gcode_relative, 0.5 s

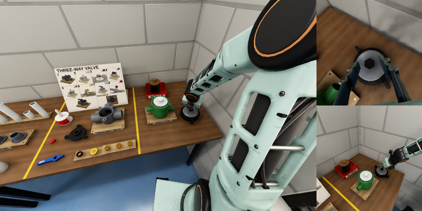R 533 -5 86, 49 -19 -85, -35 -94 1, 58. Camera -1 146 613, 69 9 -71, 13 -99 0

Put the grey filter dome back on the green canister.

G91 G1 X2.8 Y-0.6 Z-19.3
